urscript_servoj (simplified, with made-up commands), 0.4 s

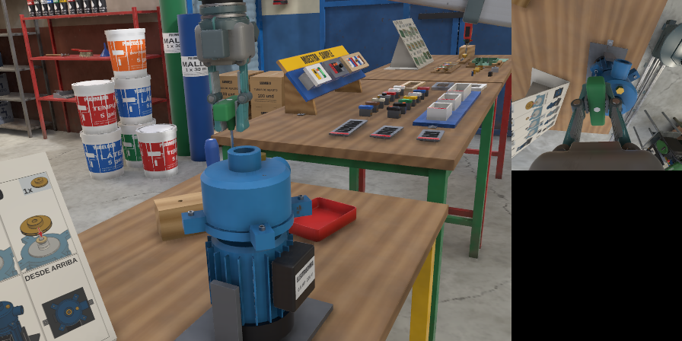R joints -7 101 197 197 1 -102 -94, 875 110 304, -2 2 -100, -98 -21 2, 20. Torso joints 613. Base. Camera 490 680 451, 50 -81 -31, -86 -51 -5
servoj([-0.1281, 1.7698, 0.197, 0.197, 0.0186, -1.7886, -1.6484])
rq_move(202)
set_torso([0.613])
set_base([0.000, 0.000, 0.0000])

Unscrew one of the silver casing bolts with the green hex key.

servoj([-0.1367, 1.7668, 0.199, 0.199, -0.0097, -1.7941, -2.7116])
rq_move(226)
set_base([0.000, 0.000, -0.0002])
